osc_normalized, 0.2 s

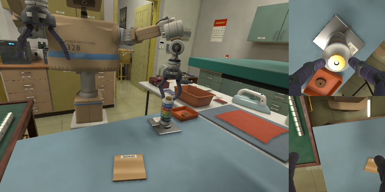R 436 -121 353, 0 0 -100, 0 100 0, 126, tips 0 -74 146, 0 74 147. L 463 394 181, 0 0 -100, -68 -73 0, 38, tips 0 28 146, 0 -27 146. Base. Camera 1049 39 425, -88 33 -35, 32 94 8

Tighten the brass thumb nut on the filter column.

[0.000, 0.000, 0.000, 0.000, 0.000, 0.000, -1.00, 0.000, 0.000, 0.000, 0.000, 0.000, 0.000, 0.000, 0.000, 0.000, 0.000, 0.000, 0.000, 0.47, 0.000, -0.029, -0.001, 0.000, 0.029, 0.000, 0.000, 0.000, 0.000]
